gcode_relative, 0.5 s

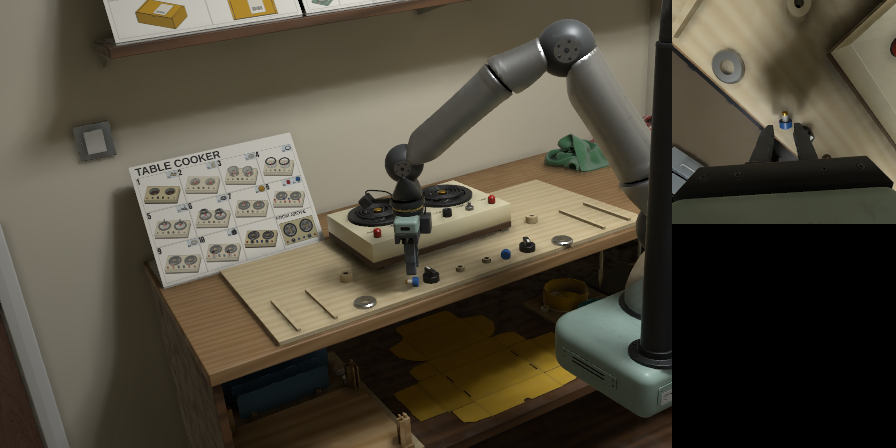R 372 356 63, 1 0 -100, 78 -63 1, 28. Base. Camera -776 1033 690, 85 -38 -36, -45 -89 -11

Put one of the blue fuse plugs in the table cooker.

G91 G1 X3.0 Y-0.7 Z-25.5
